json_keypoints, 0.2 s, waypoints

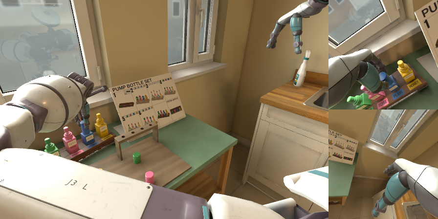R 706 -281 1320, 0 0 -100, 100 0 0, 119, tips 21 -14 152, 30 130 154, 6 130 155. L 850 593 1003, 3 0 -100, -86 -52 -3, 27, tips 22 -32 154, 33 -81 155, 8 -78 155. Base. Camera 36 400 1455, 86 -21 -46, -24 -97 -2
{"right": {"points": [706.5, -280.5, 1439.5, 636.8, -280.8, 1319.6, 775.8, -280.6, 1319.4], "thumb": [21.3, -13.6, 151.9], "index": [30.0, 129.6, 153.6], "middle": [5.7, 130.3, 154.5]}, "left": {"points": [846.1, 593.0, 1122.5, 829.8, 580.8, 1001.9, 870.3, 605.3, 1003.2], "thumb": [21.6, -31.9, 153.6], "index": [33.2, -81.0, 154.9], "middle": [8.3, -78.2, 155.2]}, "base": [0.0, 0.0, 0.000]}

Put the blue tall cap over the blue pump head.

{"right": {"points": [705.7, -281.0, 1440.8, 636.2, -281.0, 1320.8, 775.2, -281.0, 1320.8], "thumb": [21.2, -13.5, 151.9]}, "left": {"points": [846.3, 593.5, 1124.5, 829.9, 580.5, 1004.0, 870.2, 605.6, 1005.1], "thumb": [21.6, -31.9, 152.6], "index": [33.2, -82.0, 154.9], "middle": [9.0, -78.3, 155.0]}, "base": [0.1, -0.5, 0.000]}
